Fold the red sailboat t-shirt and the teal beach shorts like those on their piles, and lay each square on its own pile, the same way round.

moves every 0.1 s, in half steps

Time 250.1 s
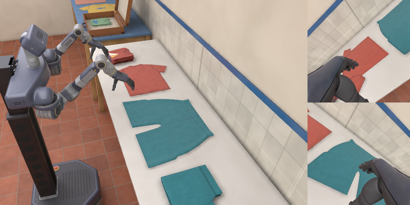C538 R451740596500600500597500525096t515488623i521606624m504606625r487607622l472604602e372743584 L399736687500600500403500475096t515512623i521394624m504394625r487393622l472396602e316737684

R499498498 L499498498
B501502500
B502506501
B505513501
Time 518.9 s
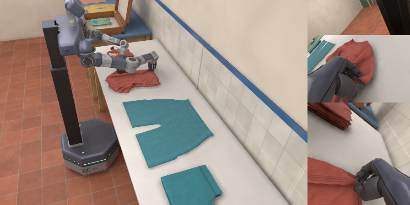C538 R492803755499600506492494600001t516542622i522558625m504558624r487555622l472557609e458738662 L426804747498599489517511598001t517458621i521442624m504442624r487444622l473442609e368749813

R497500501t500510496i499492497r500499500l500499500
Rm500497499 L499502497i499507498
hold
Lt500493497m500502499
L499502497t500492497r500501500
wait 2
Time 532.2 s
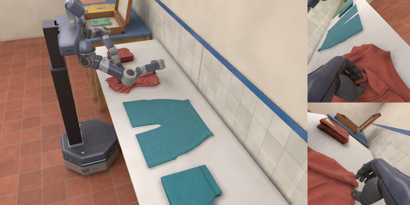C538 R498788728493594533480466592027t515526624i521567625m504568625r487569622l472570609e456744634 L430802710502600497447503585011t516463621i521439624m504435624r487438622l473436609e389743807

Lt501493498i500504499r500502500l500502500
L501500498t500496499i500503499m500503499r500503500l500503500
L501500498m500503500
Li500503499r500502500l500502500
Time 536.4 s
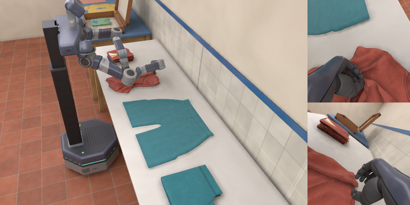C538 R498788728493594533480466592027t515526624i521567625m504568625r487569622l472570609e456744633 L441799699474592529440461570000t516457622i522443625m504446624r487448622l472446609e419733779

L509508492510496508500
L506506494508496507500e514492471
L504504495508496507500
L501502498
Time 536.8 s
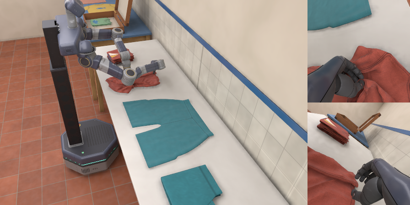C538 R498788727493594534480466592027t515526624i521567625m504568625r487569622l472570609e456744633 L443800698468588535440453565000t516457622i522443625m504446624r487448622l472446609e422731773

L498502499
hold
hold
hold
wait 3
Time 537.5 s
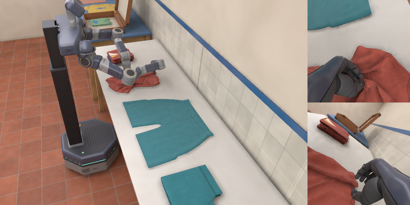C538 R498788727493594533480466592027t515526624i521567625m504568625r487569622l472570609e456744633 L443800698468588534440453565000t516457622i522443625m504446624r487448622l472446609e422731772

R499496489498500499500
R503492478496500499500 L497500503t500498499i499505499m500499500r500497500l500497500
R505490472496500499500e502486486 Lt499506501i499500500m500496501r500493500l500494500
R506492470496500499500i500501500l501501500 L497502501t499511502i500496500m500493501r500492500l501493500
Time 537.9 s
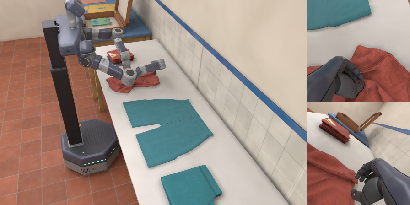C538 R499787723493595531480468593027t515526624i521567625m504568625r487569622l472570609e456743631 L443801698468588534440453565002t515460623i521443625m504443624r487444621l472442609e422732773

R507492466494500498500 Lt499512502i500494500m500493501r500492500l500493500
R507490466494500498500l500501500 L499500504l500494500
R507490466494500498500 L499500504t500505500i500495500m500496500r500495500l500494500
R507490466494500500500 Lt500503500m500497500r500496500
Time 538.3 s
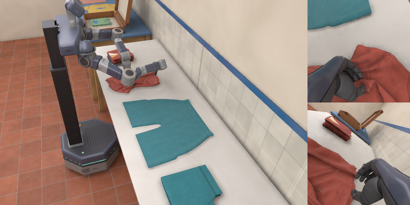C538 R502786715494596527479472594027t515526624i521568625m504568625r487569622l472571609e456741627 L443801699468588534440453565019t515470624i521436625m504436625r487436621l472434609e422732773

R505490464494500500500 L499490497497502497500l500497500
R508490463494500498500e501484485 L500478494494502494500t500502500i500498500m500498500r500498500l500498500
R508490463494500498500e502482488 L501472492492502493500m500498500
R508490463494500498500t500499500m500501500r500501500e500484487 L502470492492504491500t500502500i500498500m500498500r500498500l500498500
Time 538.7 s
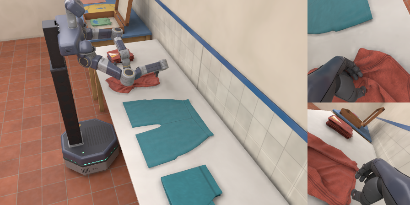C538 R504784706495597523479476595027t515526624i521568625m504568625r487569622l472571609e456738623 L443796697472591531440459568024t515472624i521434625m504434625r487433621l472431609e421731774

R506492462492500498500 L503472497490504491500m500498500
R507492460492500499500 L504472501490504491500t500502500r500498500
R508490463494498500500 L504472506490504492500i500499500r500499500l500499500
R508490463494498498500i500501500l500501500 L504474512488504492500
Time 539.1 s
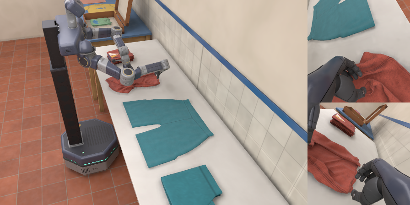C538 R506782697496598518478481596028t515525624i521568625m504569625r487570622l472571609e455735620 L445791697479595525439468573027t514474624i521432625m504432625r487431622l472430609e420729779

R503494459494498498500 L503476522488504492500
R497494457494496498500 L504476533488504492500e475494544
R490492453494494498500e494488479 L506476540488506492500
R485492449494494498500t500499500e487488470 L508476547489506490500i500499500m500499500r500499500l500499500
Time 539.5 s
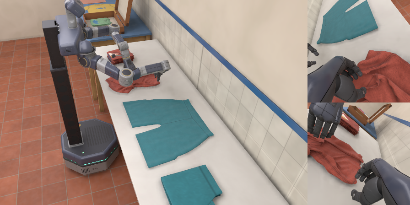C538 R506781687497599514475485596029t515525624i521569625m504569625r487570622l472572609e453733615 L447786704487598516441479578027t514474624i521432625m504432625r487431622l472429609e414729789

R478494446496494499500e484490465 L512480548489506490500
R473494447496494499500e480496464 L512484546488506492500
R468494450494496498500e475498460 L517486539488506492500
R465496453494496498500m500501500r500501500e476498463 L521490532489504490500
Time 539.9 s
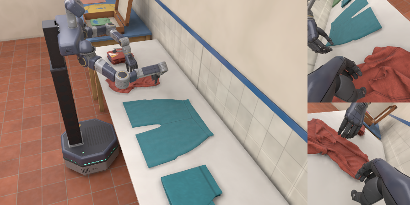C538 R500780675498599511471489595030t514524624i521569625m504569625r487570622l472572609e448732606 L451782713494600508443491582028t514474624i521431625m504431625r487431622l472429609e405731799

R462496456496494501500e474496464 L525496525488502492500
R459496464496494501500 L531500521490502492500
R458496474496494499500 L536500518492500493500
R458498480496494499500 L539500517491500495500
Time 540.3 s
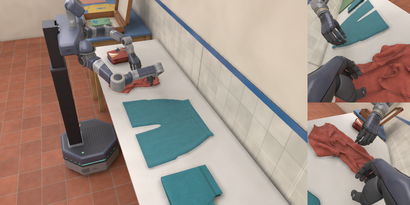C538 R492780668498600508468492594030t514524624i521569625m504570625r487570622l472572609e442732598 L458782717499600501443499582028t514474624i521431625m504431625r487430622l472429609e400735802

R454500487496492499500 L540500519491500495500
R452500493498490499500 L542498518492500493500
R451500496498490499500e484500484 L542498518492500493500
R448502498497490501500e484496484 L541500516492500493500
